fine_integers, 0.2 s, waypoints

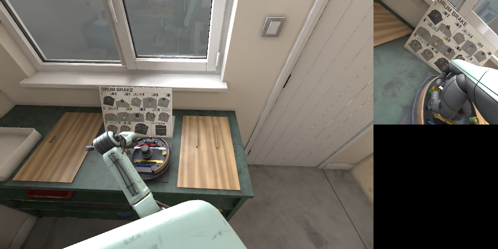R -68 606 94, -1 -3 -100, 39 92 -3, 7, tips 23 37 128, 24 73 130, 8 53 78, -14 50 69. Base. Head 70 48. Camera 57 74 804, 23 63 -74, 94 -34 0
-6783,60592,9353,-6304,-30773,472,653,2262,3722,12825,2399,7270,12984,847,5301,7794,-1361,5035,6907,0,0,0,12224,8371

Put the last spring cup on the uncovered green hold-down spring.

-6827,60518,8935,-6274,-30734,453,0,2298,3970,12743,2487,7035,12911,844,5303,7785,-1358,5039,6899,16,-1,-3,12220,8371
